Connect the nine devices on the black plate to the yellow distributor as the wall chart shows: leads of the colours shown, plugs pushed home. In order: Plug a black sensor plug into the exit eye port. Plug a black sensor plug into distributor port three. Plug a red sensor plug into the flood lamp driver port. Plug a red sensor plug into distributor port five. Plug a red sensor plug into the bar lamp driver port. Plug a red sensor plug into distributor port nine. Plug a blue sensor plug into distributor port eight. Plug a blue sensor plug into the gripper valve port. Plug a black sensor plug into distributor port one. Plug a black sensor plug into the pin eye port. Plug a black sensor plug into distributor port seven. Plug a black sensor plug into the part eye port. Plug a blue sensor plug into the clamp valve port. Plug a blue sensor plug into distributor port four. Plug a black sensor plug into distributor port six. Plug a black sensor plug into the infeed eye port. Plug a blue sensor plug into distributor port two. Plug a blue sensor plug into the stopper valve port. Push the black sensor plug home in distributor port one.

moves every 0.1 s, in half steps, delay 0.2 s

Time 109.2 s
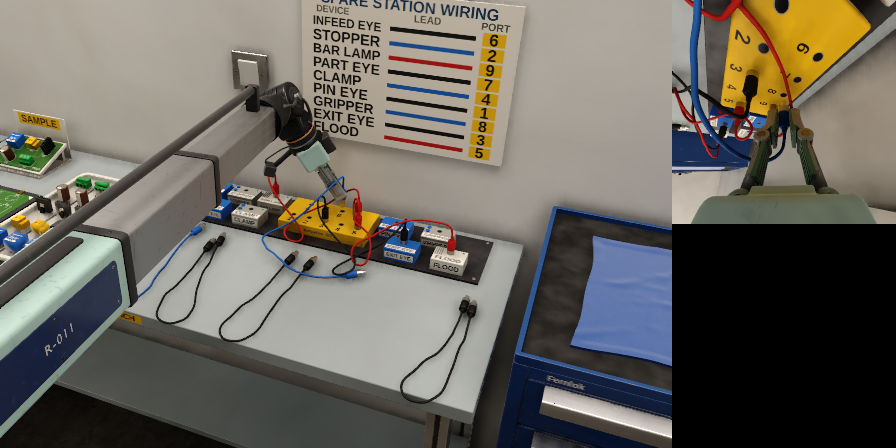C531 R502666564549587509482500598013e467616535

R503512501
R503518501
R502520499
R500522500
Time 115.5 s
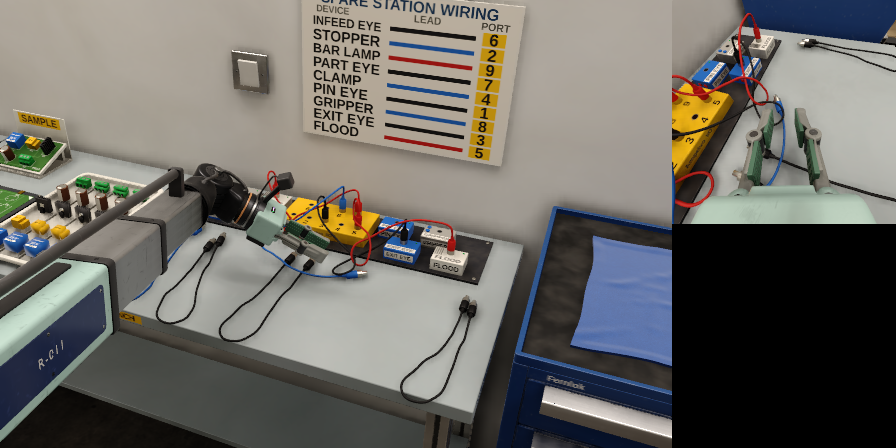C531 R495669514587550496496500400027e441636491

hold
R500510500
R498522501500502500500
R499536503500504500500
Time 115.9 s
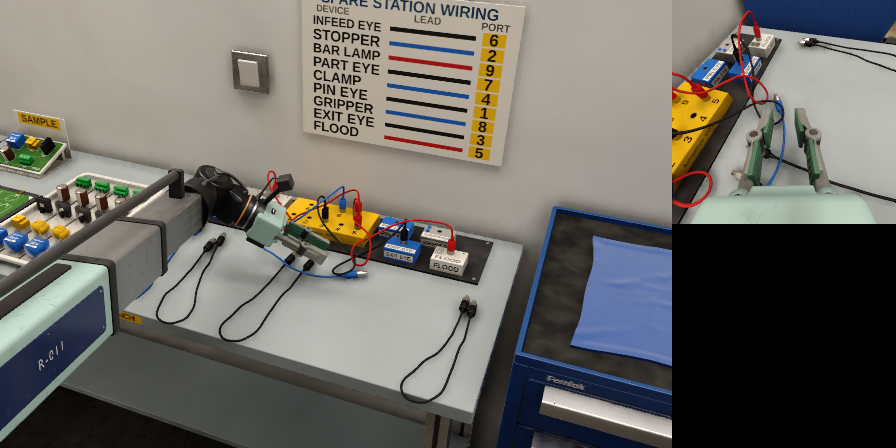C531 R494670514587550496496500400027e441637491

R498546504
R499548503
R499546503500502500500
R500540500
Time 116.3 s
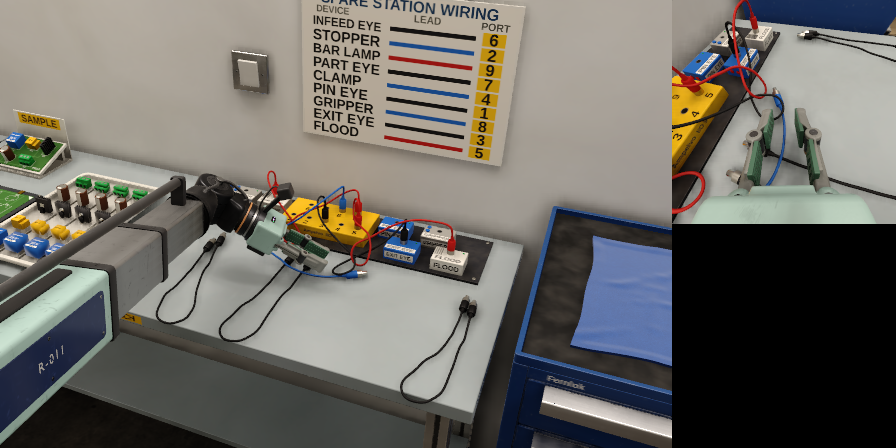C531 R494676514586550495494500400027e440642493

R500532500
hold
R500508500
hold
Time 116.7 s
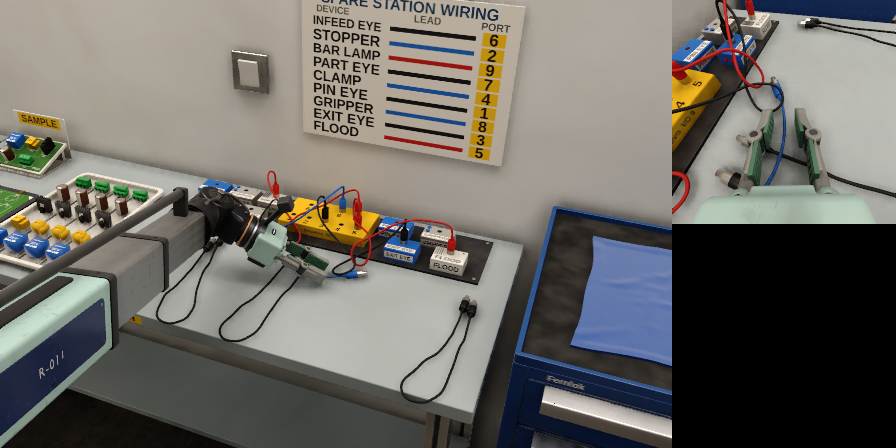C531 R494682514587550494494500400027e441647493

hold
hold
R500500500500500500472
hold
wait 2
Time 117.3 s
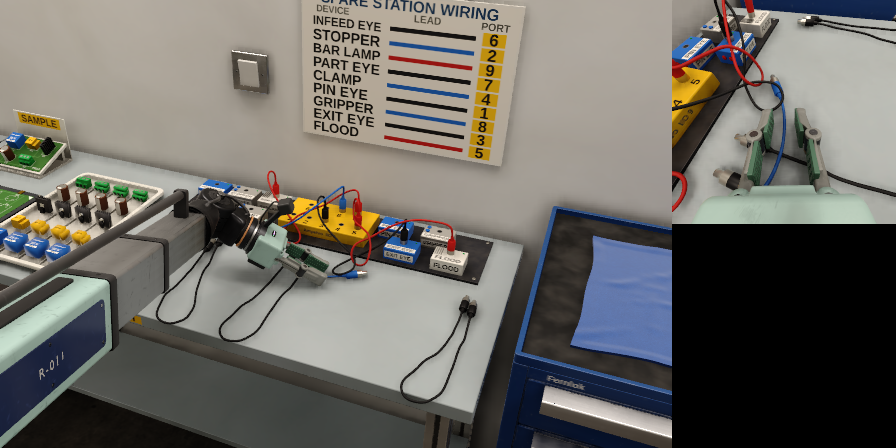C531 R494682514586550494494500400025e441647493

hold
hold
hold
hold
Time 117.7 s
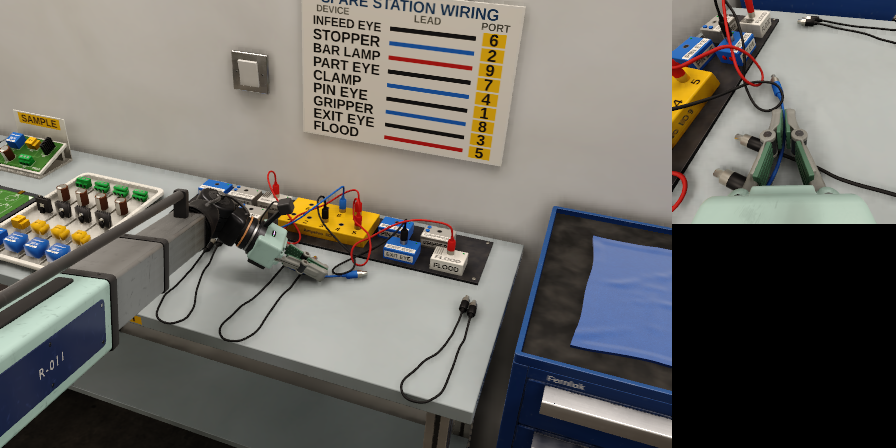C531 R494682514586550494494500400002e441647493

hold
R494498494
R487498485
R477496472
R468496460
R462498453
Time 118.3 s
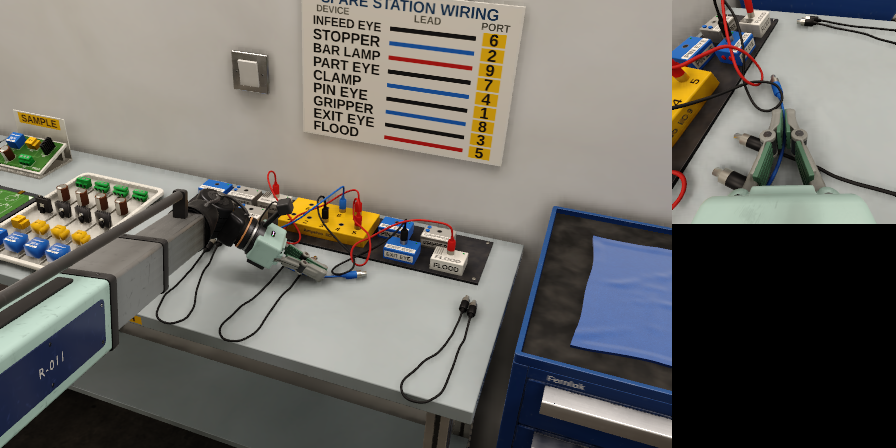C531 R493682513586550494494500400002e439647491

R458498450
R460500454
R468500460
R478500473
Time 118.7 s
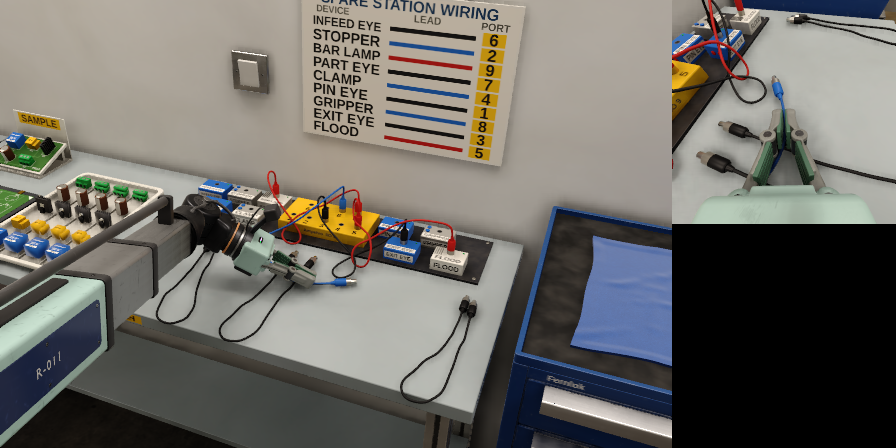C531 R487681506587550495494500400002e433647484

R486500483
hold
hold
hold
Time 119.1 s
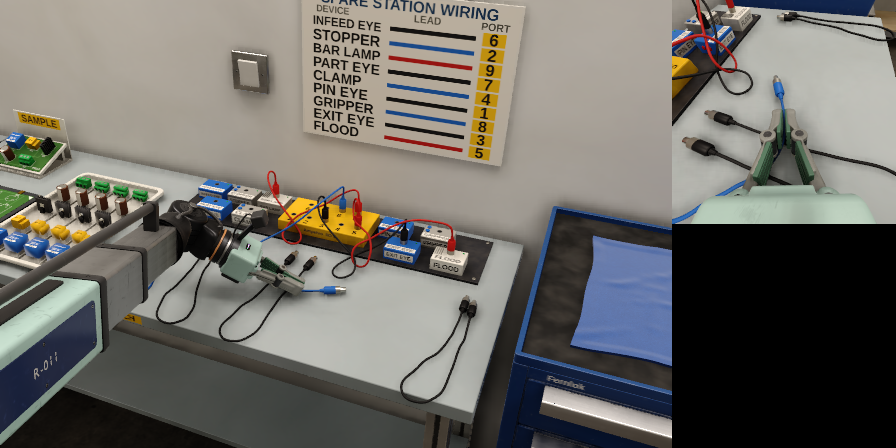C531 R484681501587550495494500400002e431646480

hold
hold
R500500500500500500526
hold
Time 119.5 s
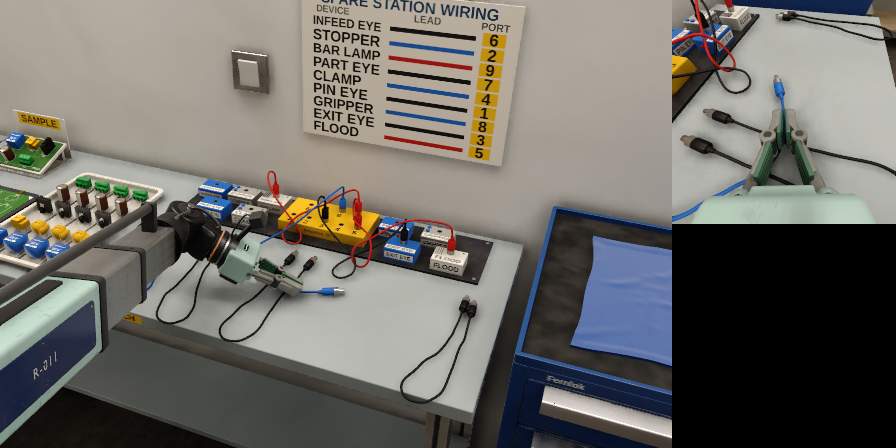C531 R483681501586550494494500400002e431646480

hold
hold
hold
hold
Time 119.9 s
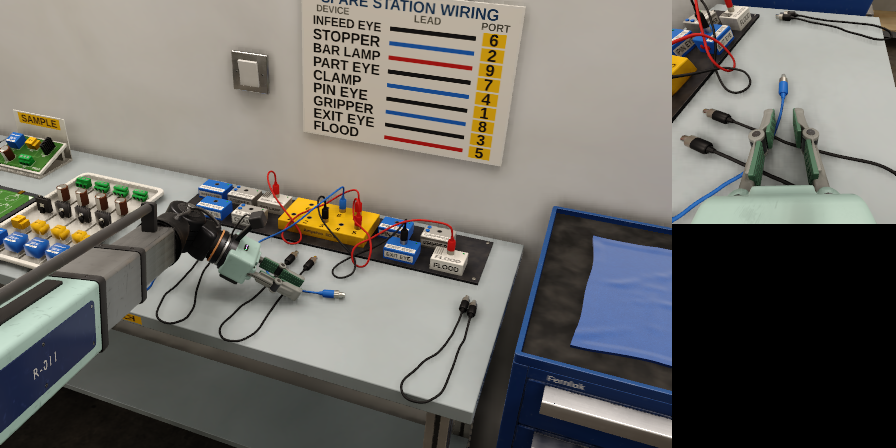C531 R483681501586550494494500400028e431646480

hold
R500484500500500500532
R503466501
R516442507
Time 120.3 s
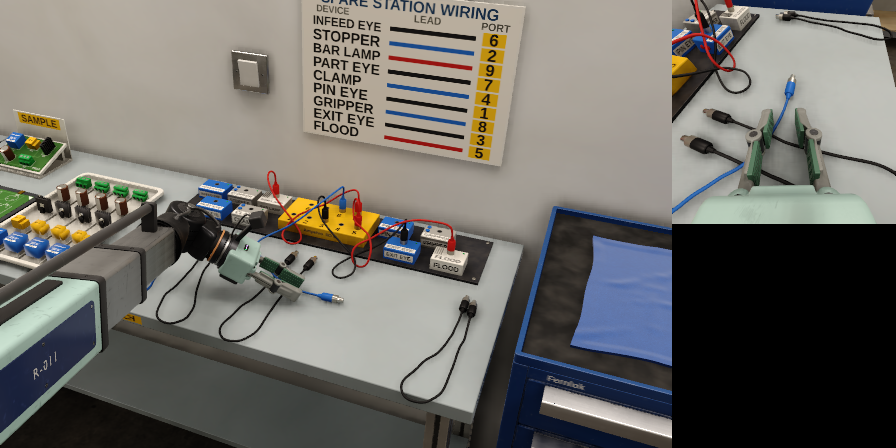C531 R483681501586550494494500400028e431646480

R532430516
R546438524
R552458528
R545480523
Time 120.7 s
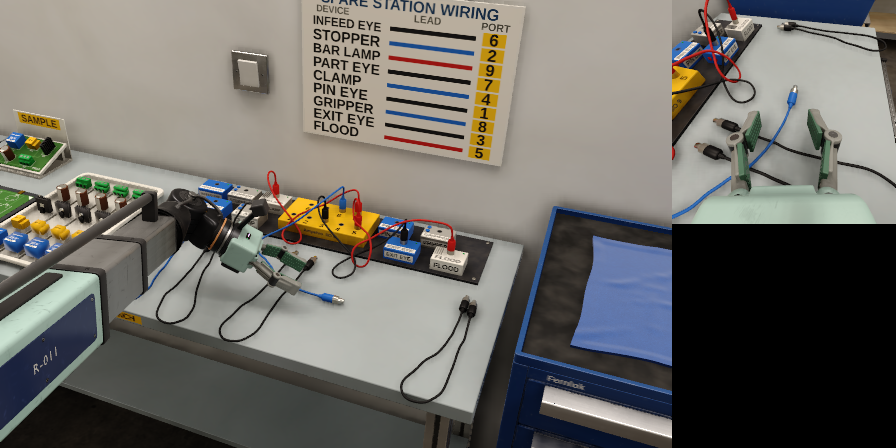C531 R486672502586550494494500400060e434638482

R532492516
hold
hold
hold
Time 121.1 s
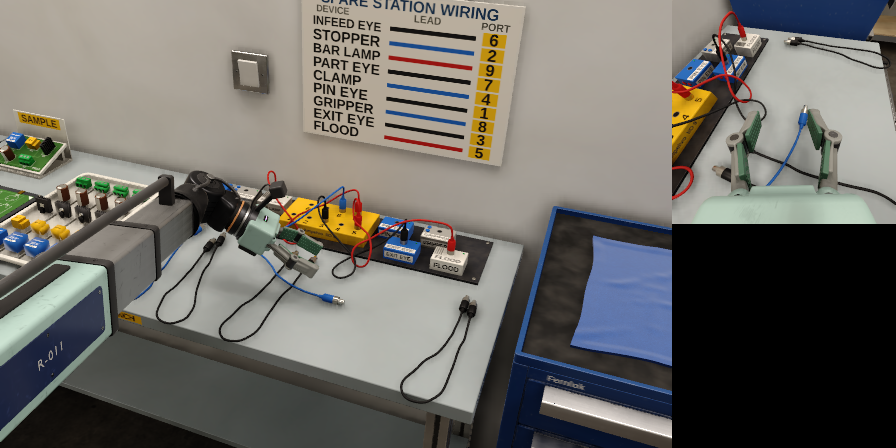C531 R493669506586550494494500400060e439636485

hold
R505510493500508500468
R509518483500518500500
R515530473500526500500
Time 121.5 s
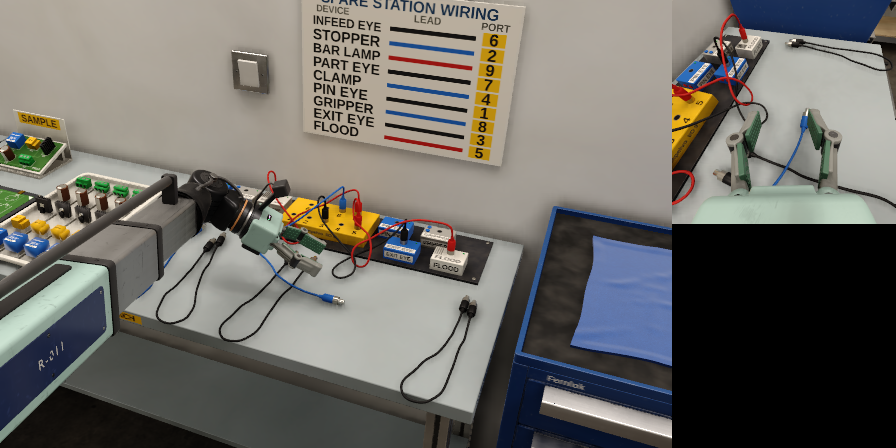C531 R493669506586550494493500400059e440636485

R518536467500534500500
R519540461500538500500
R520542463500538500500
R516540472500528500500
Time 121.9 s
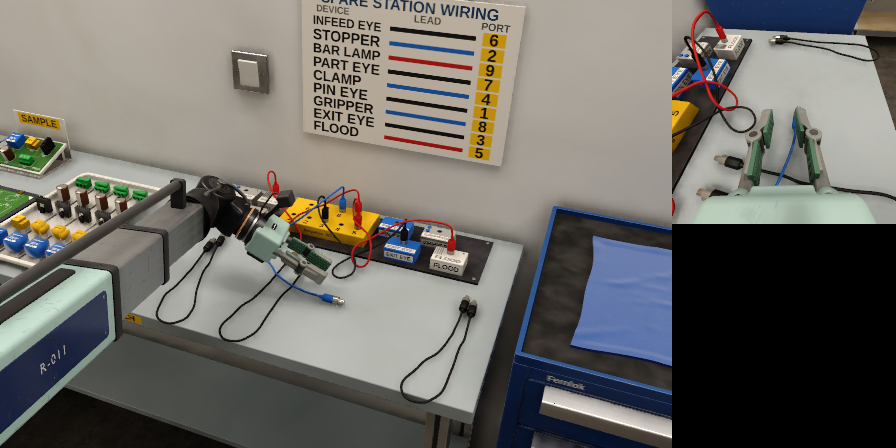C531 R496674501584550480477500403028e443640489

R511538482
R504532491500508500500
R501522497
R500514500
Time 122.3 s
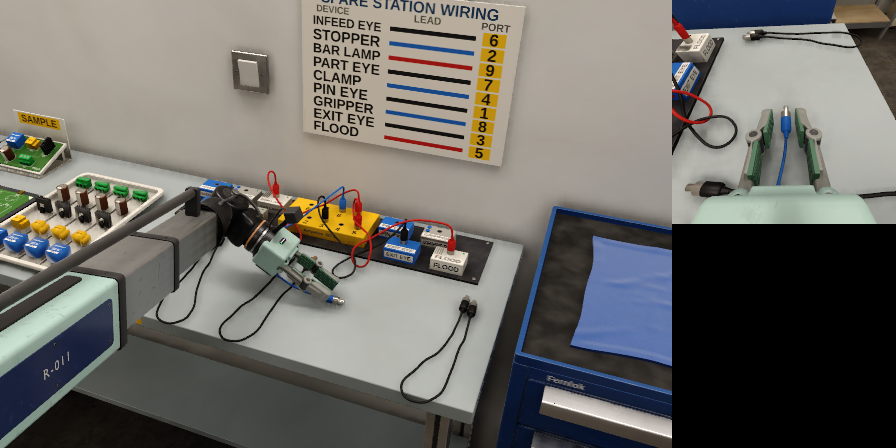C531 R498680497581550470465500406028e446646491

hold
hold
hold
hold
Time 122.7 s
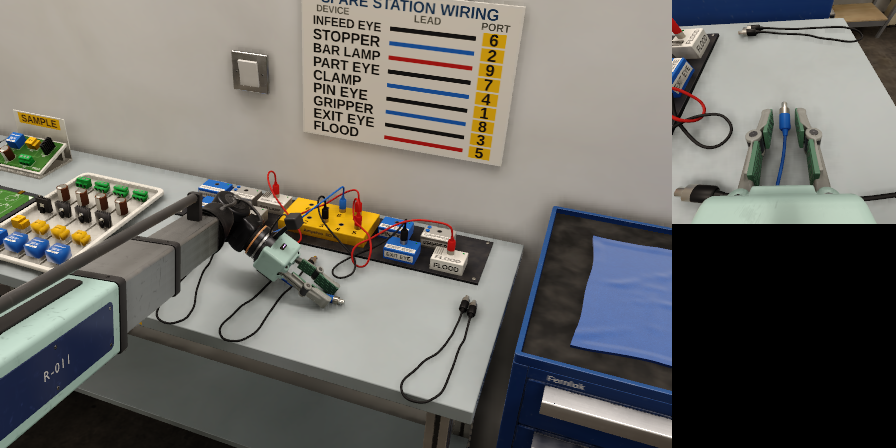C531 R498682497581550469464500407028e447647491

R500500500500500500472
hold
hold
hold
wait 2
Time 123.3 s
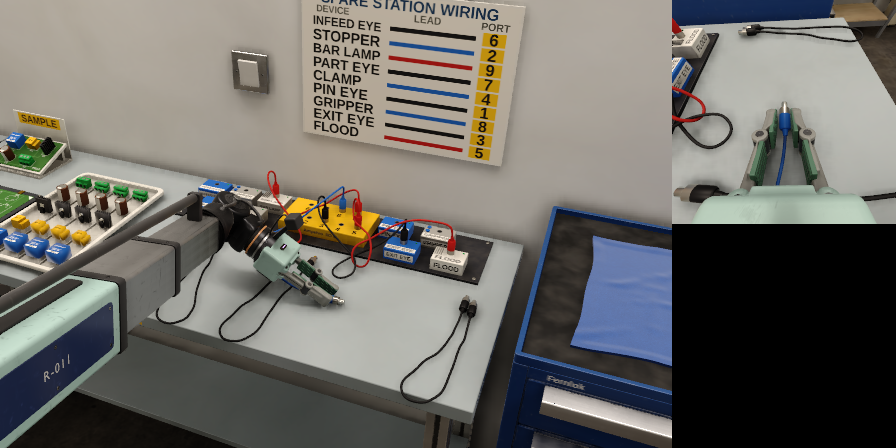C531 R498682497581550469464500407014e447648491

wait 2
R500480500
R500458500
R500424500503500505500
R500396500504502511500
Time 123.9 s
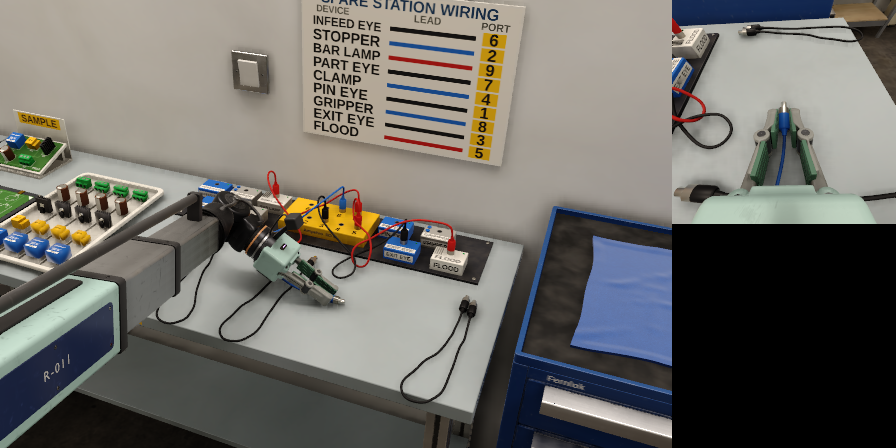C531 R498681497581550469464500407013e447645491

R505374504511506528500
R513364511517510543500
R537374529525514557500
R563396550529516564500
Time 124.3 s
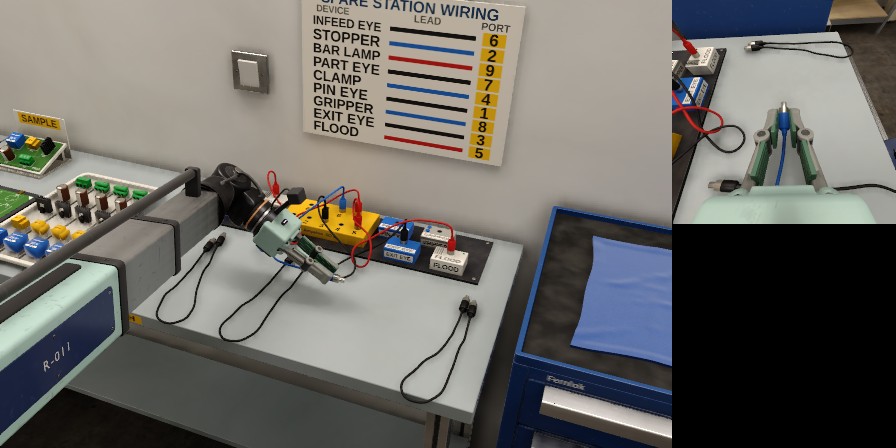C531 R498665498576558470463500407013e451624491

R586430571531516567500
R602458582533516566500
R610478589535516565500
R616488591536516564500
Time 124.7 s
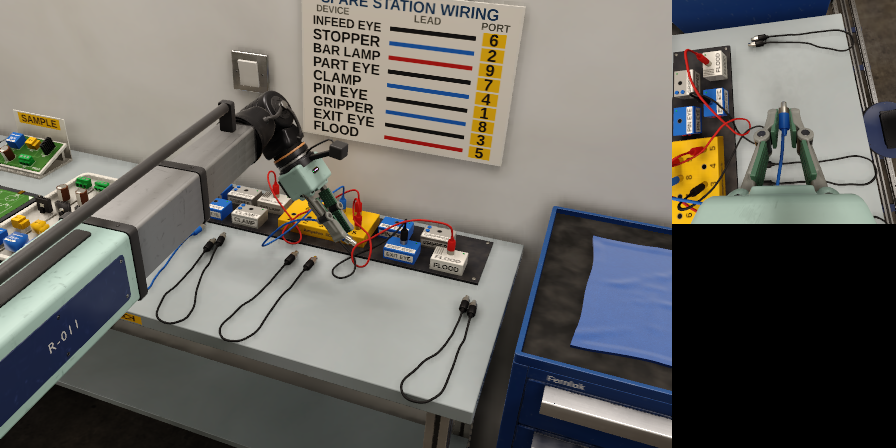C531 R508649506548584476454500411013e476600497

R617492592539516565500
R618494594541516564500
R618494594543516563500
R618496594544516562500
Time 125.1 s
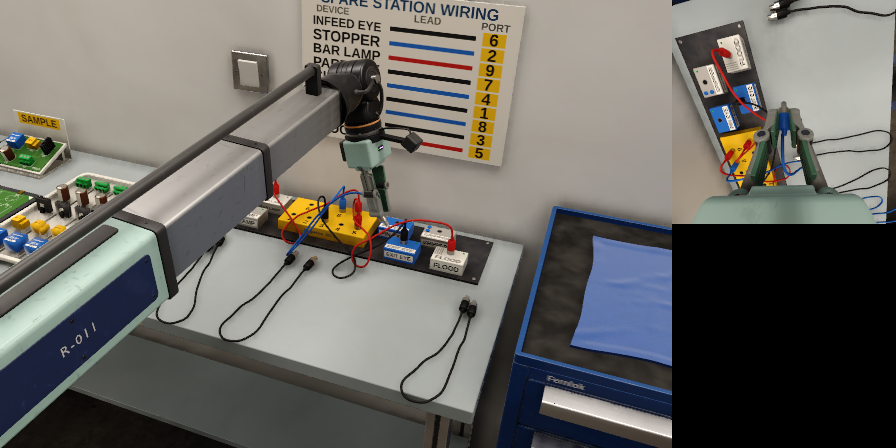C531 R526647520513599491447500415013e510593504

R617506592546516561500
R612522588544516558500
R595554575539514549500
R572584558531512538500
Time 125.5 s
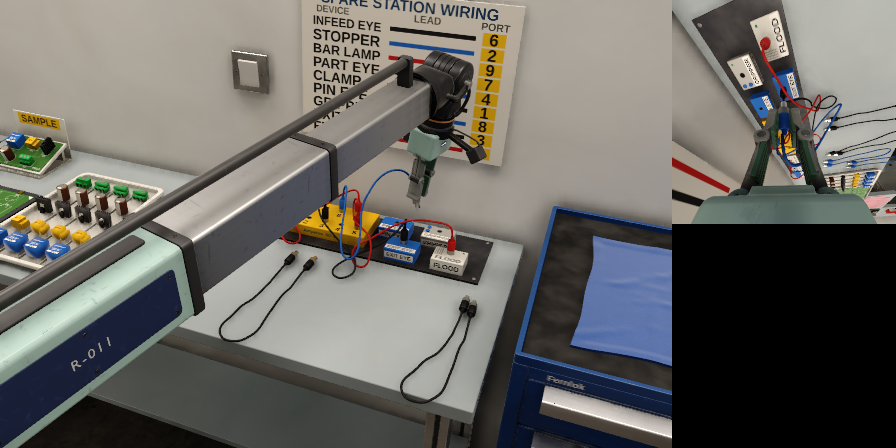C531 R545647535480597515440500420013e545595507

R544596537520508523500
R523592519
R508568507
R503546501
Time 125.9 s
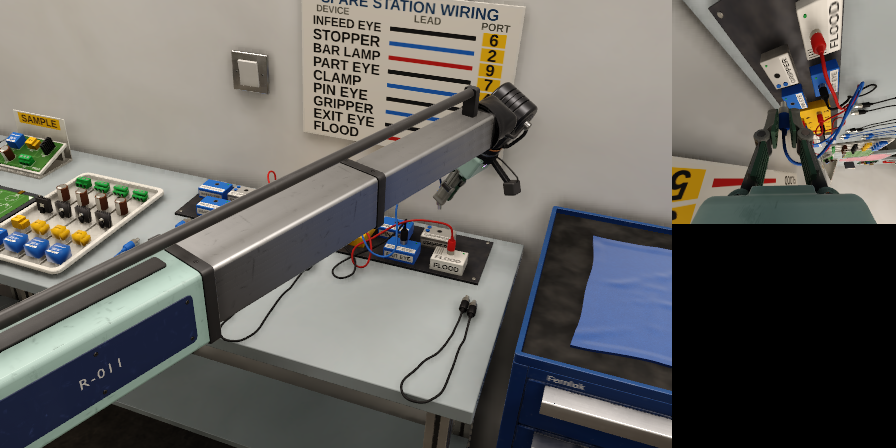C531 R556659544462587532435500424013e561611507

R500524500
hold
hold
hold
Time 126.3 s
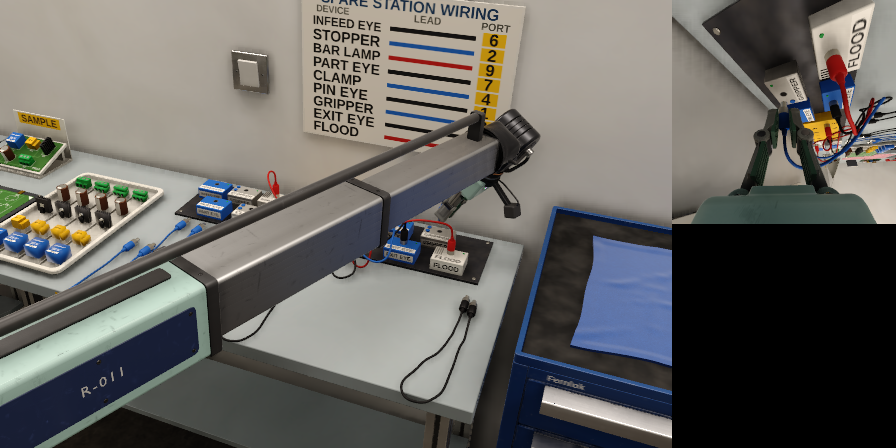C531 R557666544462587533435500424013e562616507

hold
R500508500
R500514500
R500520500
R500522500
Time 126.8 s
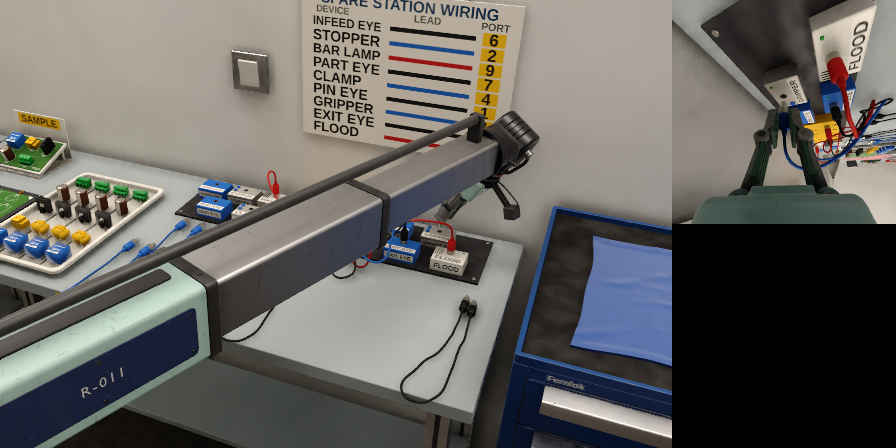C531 R557667544462587533435500424013e562617507

R500524500
R500526500
R500528500
R500530500
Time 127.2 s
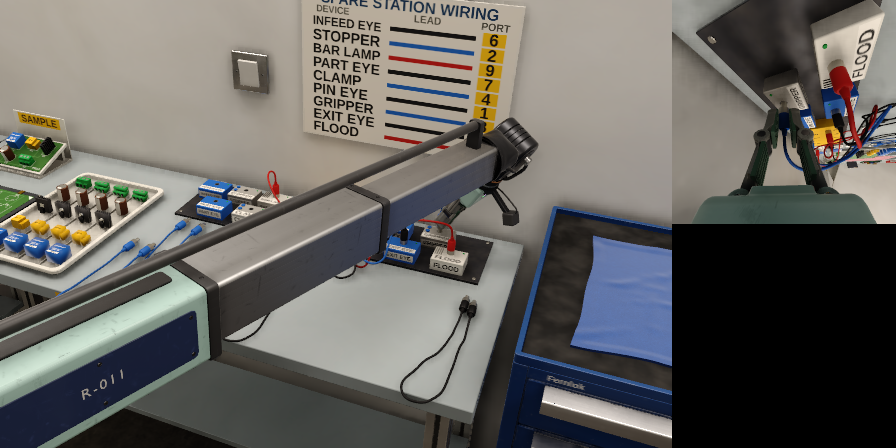C531 R557670544462586533435500424013e562620507

R500530500
R500530500
R500524500
R500522500
